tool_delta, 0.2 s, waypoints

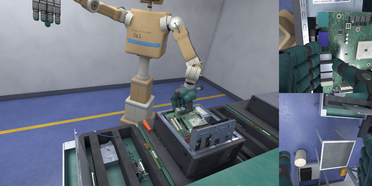R -460 114 884, -3 96 -29, 46 -25 -85, 156, tips 0 -96 181, 43 93 184, 14 93 184, -14 93 184, -43 93 184. L 332 575 855, 3 99 14, 39 12 -91, 21, tips 0 25 180, 43 -21 183, 14 -22 183, -14 -21 183, -43 -21 183. Camera 885, 4 49 87, 100 -9 0

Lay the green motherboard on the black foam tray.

R500500500t500500500i500500500m500500500r500500500l500500500 L500499498498500500485t500469485i500514496m500514496r500514496l500514496
